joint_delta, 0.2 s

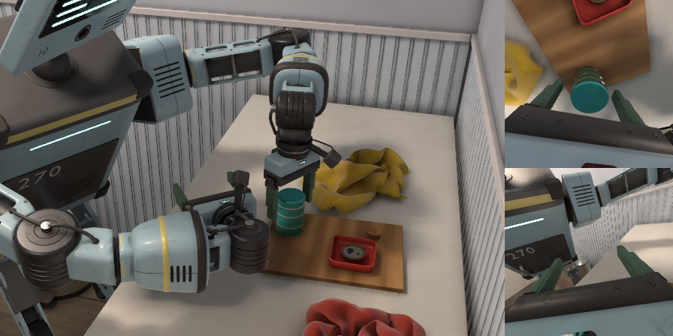R joints 110 -9 -84 49 -16 101 -93, 394 146 136, -93 37 -1, 37 93 0, 100. L joints -41 123 79 110 -81 88 -131, 492 285 71, 0 -2 -100, -6 -100 2, 90. Torso joints 302. Base. Camera 1110 -457 719, -60 62 -50, 71 70 1

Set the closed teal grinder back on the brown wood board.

R502537504571503469515505 L552508529479551559493514 T496 B500500500
